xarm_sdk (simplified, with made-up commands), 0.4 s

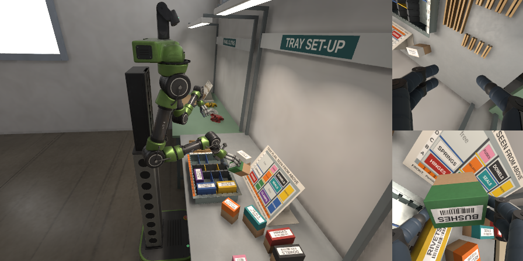R 432 -158 1065, 76 -23 -61, 37 -62 69, 77, tips 0 -48 145, 12 47 147, -12 46 147. L 350 502 1135, 35 -42 -84, -20 84 -50, 59, tips 0 39 145, 12 -38 147, -12 -38 146. Base. Camera 80 -1102 1791, 11 89 -45, 99 -11 2
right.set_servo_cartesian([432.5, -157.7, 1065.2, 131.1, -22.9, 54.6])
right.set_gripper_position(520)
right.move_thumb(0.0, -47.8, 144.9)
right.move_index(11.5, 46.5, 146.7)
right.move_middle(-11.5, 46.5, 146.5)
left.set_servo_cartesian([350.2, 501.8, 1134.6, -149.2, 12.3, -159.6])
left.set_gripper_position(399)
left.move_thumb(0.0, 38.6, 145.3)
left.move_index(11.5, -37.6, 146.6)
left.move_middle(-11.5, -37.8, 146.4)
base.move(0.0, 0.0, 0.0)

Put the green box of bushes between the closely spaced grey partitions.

right.set_servo_cartesian([417.1, -137.9, 1063.4, 124.5, -15.8, 74.3])
right.set_gripper_position(420)
right.move_thumb(0.0, -25.8, 143.0)
right.move_index(11.5, 28.3, 145.3)
right.move_middle(-11.5, 28.3, 145.3)
left.set_servo_cartesian([350.0, 501.8, 1134.6, -149.2, 12.3, -159.6])
left.set_gripper_position(402)
left.move_thumb(0.0, 38.9, 145.3)
left.move_index(11.5, -37.7, 146.6)
left.move_middle(-11.5, -37.9, 146.3)
base.move(-0.1, 0.1, 0.0)
